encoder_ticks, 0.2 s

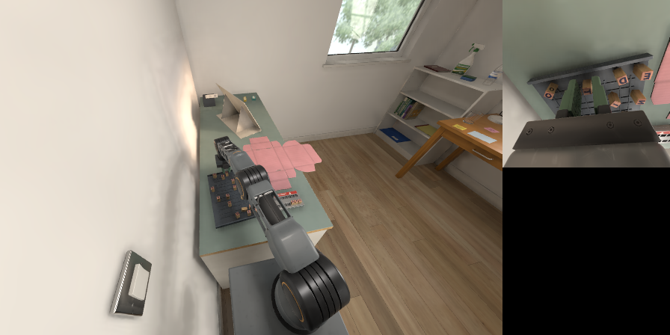R joints -14 77 32 -1 67 12, 697 159 52, 8 1 -100, 4 -100 -1, 21. Torso joints 517. Base. Head -11 46. Camera 19 150 746, 68 -14 -72, -20 -98 0
1886,2928,2409,2040,2805,2186,21,517,0,0,2048,1917,2569

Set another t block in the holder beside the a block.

1886,2947,2390,2038,2805,2188,21,517,0,0,2048,1916,2568
